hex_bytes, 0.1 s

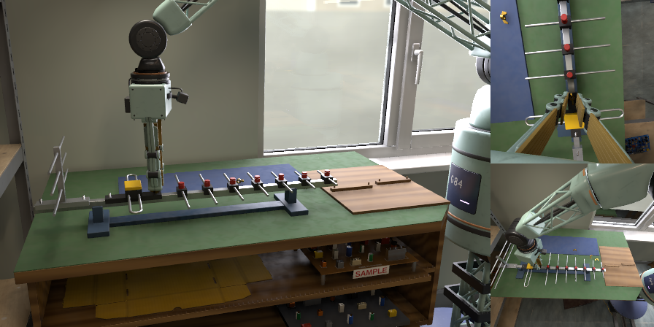R -221 383 1117, 0 100 0, 3 0 -100, 22. Base. Camera 1293, 0 29 96, 100 0 0

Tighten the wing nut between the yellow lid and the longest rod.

800800800800800800DFF800800800
